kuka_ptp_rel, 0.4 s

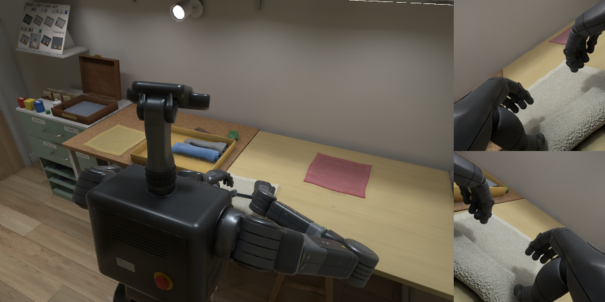R joints 54 44 -71 126 6 -66 75, 487 -80 797, 33 21 -92, 92 15 37, 50, tips 15 14 124, 21 79 125, 4 79 125, -13 80 121, -28 82 109. L joints 57 39 -74 124 5 -69 77, 486 51 797, 33 -21 -92, -92 16 -37, 50, tips 15 -14 125, 21 -80 126, 4 -80 126, -13 -80 122, -28 -82 109. Torso joints 206. Base. Camera -392 -356 1602, 77 35 -54, 41 -91 -1

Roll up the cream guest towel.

R: PTP_REL {A1 6.30, A2 -0.89, A3 0.62, A4 -0.33, A5 16.70, A6 -6.94, A7 -3.23}
R: GRIP(61.9)
R: SET_thumb({thumb_x -0.3, thumb_y -6.6, thumb_z 0.4})
R: SET_index({index_x 0.0, index_y 6.0, index_z 0.0})
R: SET_middle({middle_x 0.0, middle_y 5.9, middle_z 0.0})
R: SET_ring({ring_x 0.0, ring_y 6.8, ring_z -0.1})
R: SET_little({little_x 0.4, little_y 5.5, little_z -0.2})
L: PTP_REL {A1 4.67, A2 -1.16, A3 2.41, A4 -0.47, A5 16.43, A6 -6.26, A7 -3.56}
L: GRIP(62.2)
L: SET_thumb({thumb_x -0.1, thumb_y 6.2, thumb_z 0.0})
L: SET_index({index_x -0.1, index_y -6.0, index_z -0.1})
L: SET_middle({middle_x 0.0, middle_y -5.9, middle_z -0.2})
L: SET_ring({ring_x 0.0, ring_y -5.9, ring_z 0.0})
L: SET_little({little_x 1.3, little_y -4.6, little_z -0.2})
